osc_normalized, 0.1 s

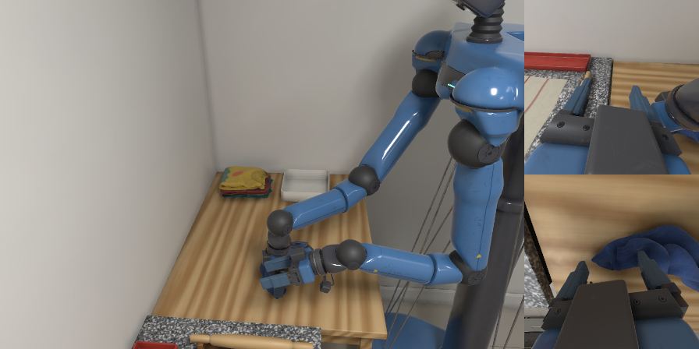R 542 153 39, 8 -2 -100, 23 -97 4, 90. L 547 280 182, 95 5 -32, 0 -99 -17, 71. Base. Camera 422 1095 937, 13 -87 -48, -99 -13 -5

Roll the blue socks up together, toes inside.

[-0.002, 0.001, -0.026, 0.000, 0.000, 0.000, -0.91, -0.026, 0.022, 0.029, 0.043, -0.032, 0.001, -0.50, 0.000, 0.000, 0.000]
